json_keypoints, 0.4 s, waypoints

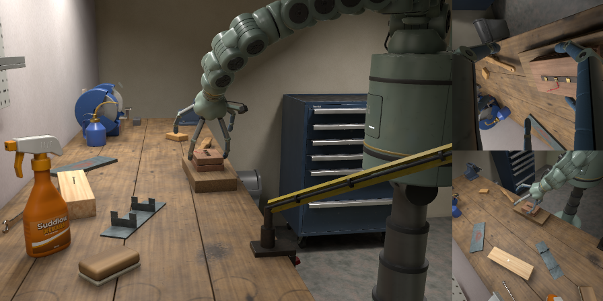R 621 -51 119, 17 -66 -73, 87 45 -21, 163, tips 0 -88 191, 83 -27 192, 51 71 192, -51 71 191, -83 -27 191. Camera 531 1208 375, 2 -97 -23, -100 -2 1
{"arm": {"points": [601.4, 28.3, 206.5, 542.0, -92.1, 137.8, 700.5, -9.7, 99.3], "thumb": [0.0, -87.7, 191.3], "index": [83.3, -27.1, 191.8], "middle": [51.4, 70.8, 191.7], "ring": [-51.4, 70.7, 191.5], "little": [-82.8, -26.9, 191.3]}}

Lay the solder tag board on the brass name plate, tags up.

{"arm": {"points": [601.1, 28.6, 246.1, 542.0, -92.3, 178.0, 700.5, -9.5, 139.1], "thumb": [0.0, -87.6, 191.3], "index": [83.8, -26.6, 191.7], "middle": [52.1, 70.8, 191.6], "ring": [-51.8, 70.8, 191.4], "little": [-83.2, -27.1, 191.2]}}
